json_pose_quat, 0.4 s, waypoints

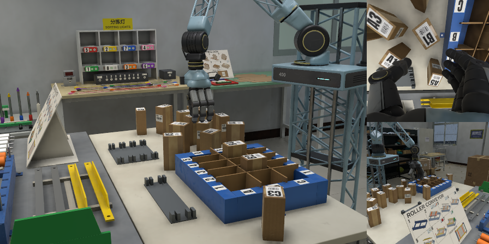R 620 -114 201, -1 2 -100, 35 94 2, 81, tips 0 -53 176, 30 51 179, 0 51 178, -30 51 178. Camera 1575 1032 548, -59 -77 -25, -79 61 -2
{"arm": {"position": [0.620, -0.114, 0.201], "rotation": [0.007, -0.178, -0.984, -0.009], "gripper": 0.081, "thumb": [0.000, -0.053, 0.176], "index": [0.030, 0.051, 0.179], "middle": [0.000, 0.051, 0.178], "ring": [-0.030, 0.051, 0.178]}}

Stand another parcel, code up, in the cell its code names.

{"arm": {"position": [0.606, -0.264, 0.204], "rotation": [0.005, -0.199, -0.980, -0.002], "thumb": [0.000, -0.054, 0.176], "ring": [-0.030, 0.052, 0.178]}}
